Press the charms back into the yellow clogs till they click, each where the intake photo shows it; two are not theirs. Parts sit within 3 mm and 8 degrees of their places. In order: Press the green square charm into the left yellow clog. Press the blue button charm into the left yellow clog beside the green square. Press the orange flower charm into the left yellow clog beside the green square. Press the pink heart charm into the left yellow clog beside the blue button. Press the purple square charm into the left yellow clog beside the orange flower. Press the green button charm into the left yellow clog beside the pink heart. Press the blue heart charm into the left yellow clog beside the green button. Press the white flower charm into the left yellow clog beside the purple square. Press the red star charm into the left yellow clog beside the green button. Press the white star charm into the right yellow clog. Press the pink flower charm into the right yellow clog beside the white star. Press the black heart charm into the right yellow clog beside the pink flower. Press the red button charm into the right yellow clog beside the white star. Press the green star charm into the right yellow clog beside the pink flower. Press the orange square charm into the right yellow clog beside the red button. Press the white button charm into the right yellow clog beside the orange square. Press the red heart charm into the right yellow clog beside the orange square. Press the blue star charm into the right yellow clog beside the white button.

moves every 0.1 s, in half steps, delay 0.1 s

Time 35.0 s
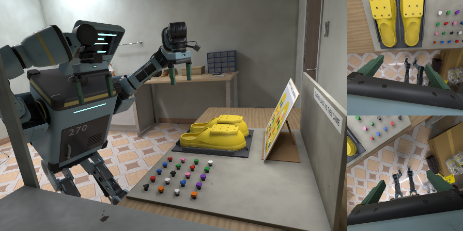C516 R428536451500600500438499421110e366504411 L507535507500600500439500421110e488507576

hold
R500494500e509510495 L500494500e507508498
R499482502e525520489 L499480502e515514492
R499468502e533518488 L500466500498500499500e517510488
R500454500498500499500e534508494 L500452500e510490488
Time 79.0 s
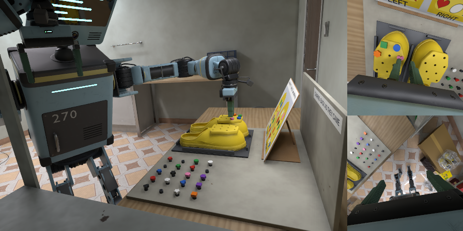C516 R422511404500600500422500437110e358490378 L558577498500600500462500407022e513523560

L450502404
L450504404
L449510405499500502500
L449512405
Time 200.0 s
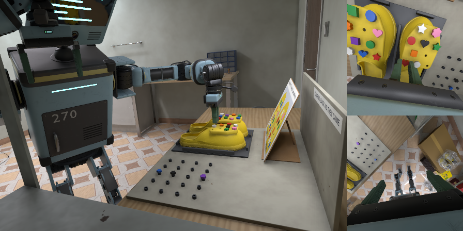C516 R422511404500600500422500437110e358490378 L540581491500600500462500407018e512528563

L500506500e501492498
L500504500
hold
hold
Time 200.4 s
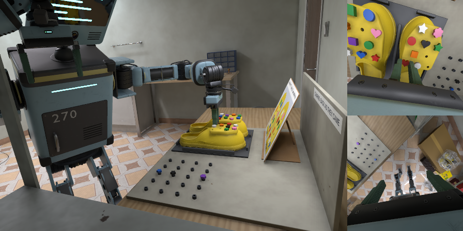C516 R422511404500600500422500437110e358490378 L540582491500600500462500407018e512527563

L500512500
L500520500
L500528500
L500532500
L500534500
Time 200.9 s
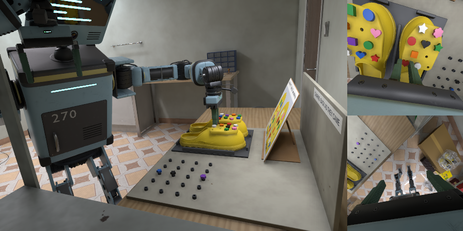C516 R422511404500600500422500437110e358490378 L540582491501600499462500407018e512527563

hold
hold
hold
L500514500
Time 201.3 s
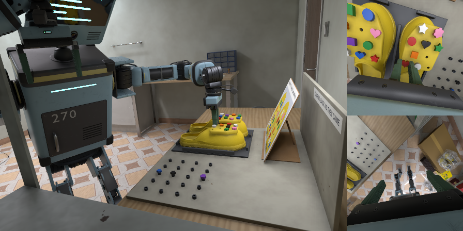C516 R422511404500600500422500437110e358490378 L540583491501600499462500407018e512528563

L500500500
L500496500
L500496500502500501510
L499496502500500500504
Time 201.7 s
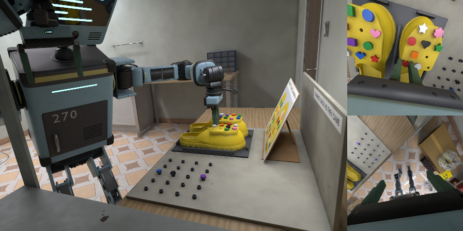C516 R423511404500600500422500437110e358490378 L540583491500600500462500407018e512528563

L500496500
L500488500
L497478497
L480470483
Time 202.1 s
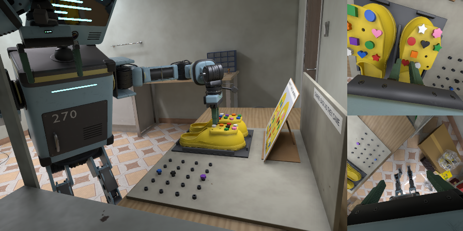C516 R422511404500600500422500437110e358490378 L540581491500600500462500407022e512527563

L460470464500500500510
L438482446
L424498435
L421510429
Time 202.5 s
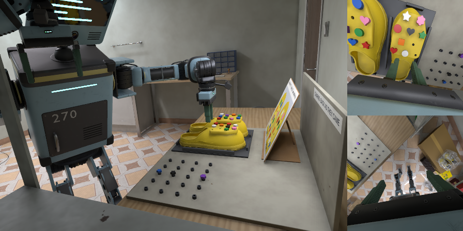C516 R422511404500600500422500437110e358490378 L530576482501600500462500407032e514527559

L421516429500500503500
L420522431e514510436
L420524431
L420526431
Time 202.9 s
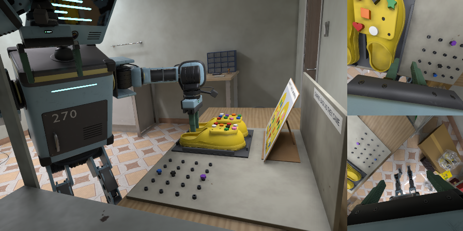C516 R422511404500600500422500437110e358490378 L513579467500600500462500407032e517530545

L420530431
L423530430
L423532433
L424536435e491520417
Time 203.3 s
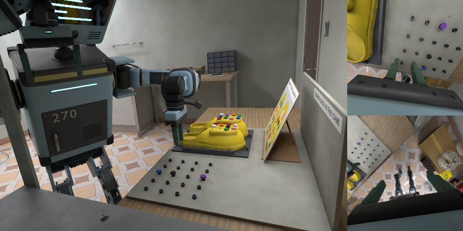C516 R422511404500600500422500437110e358490378 L494587450500600501462501407032e518536523

L426540436e485520418
L435542443
L447540454
L466534472
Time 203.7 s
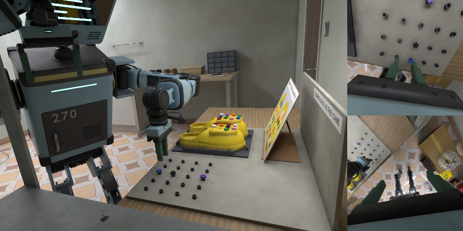C516 R422511404500600500422500437110e358490378 L481594439500600501462501407032e515539510

L483524486
L494514495
hold
hold
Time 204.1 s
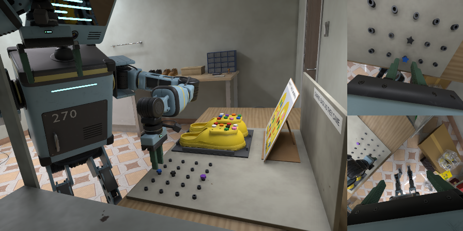C516 R422511404500600500422500437110e358490378 L478599436500600500462500407032e513543504

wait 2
L503510500
L503520500
L503524500
L500518500
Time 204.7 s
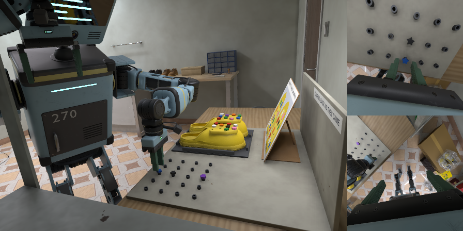C516 R422511404500600500422500437110e358490378 L478601436500600500462500407032e513543505

L500512500
L500506500
hold
hold
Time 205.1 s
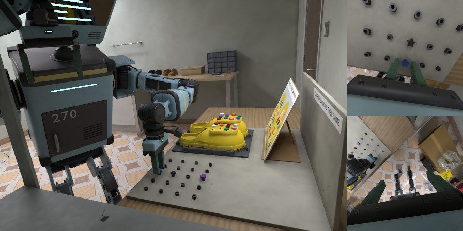C516 R422511404500600500422500437110e358490378 L478604436500600500462500407032e512545505

L500500500500500500468
hold
hold
hold
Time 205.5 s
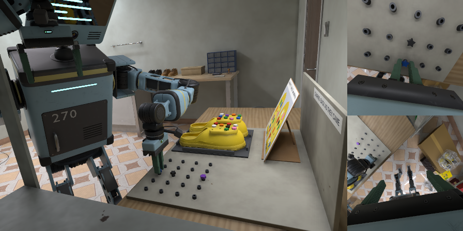C516 R422511404500600500422500437110e358490378 L478604436500600500462500407019e512545505

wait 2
L500490500
L503478503
L518462513
L535454527
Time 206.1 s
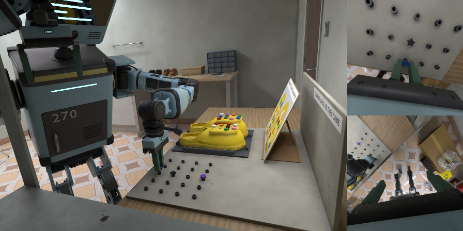C516 R422511404500600500422500437110e358490378 L480599437500600500462500407019e513543506

L556450539
L568452549
L577454554
L579458555
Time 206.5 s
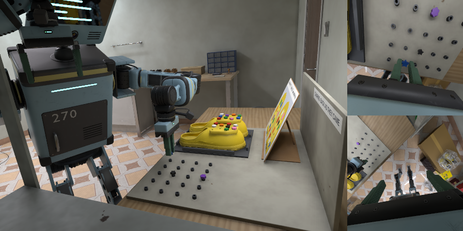C516 R422511404500600500422500437110e358490378 L492590445500600500462500407019e516538516

L579462555
L579464555
L580466556e501474568
L582468558e498476566
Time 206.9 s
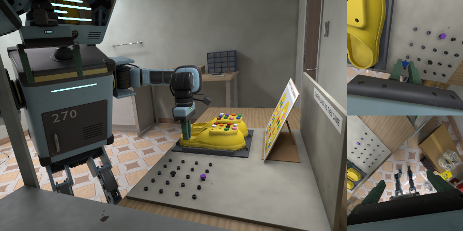C516 R422511404500600500422500437110e358490378 L511581459500600500462500407019e518531536

L582470558e495480559
L580474556
L573478550
L561486543
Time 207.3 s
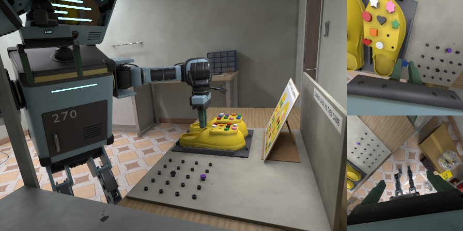C516 R422511404500600500422500437110e358490378 L526575470499600500462500407019e517528545

L543496530
L524502518
L512504507
hold
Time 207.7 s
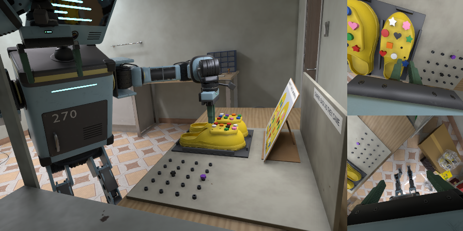C516 R422511404500600500422500437110e358490378 L534575476499600500462500407019e516528550

hold
hold
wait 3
L500512500
L499524502
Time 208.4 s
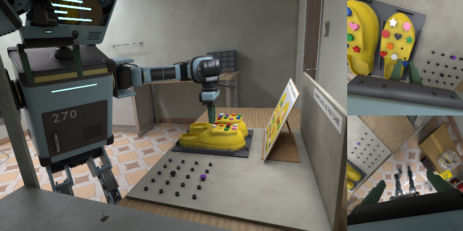C516 R422511404500600500422500437110e358490378 L534576476499600500462500407019e516528550

L499528502
L500524500
L500518500
L500512500
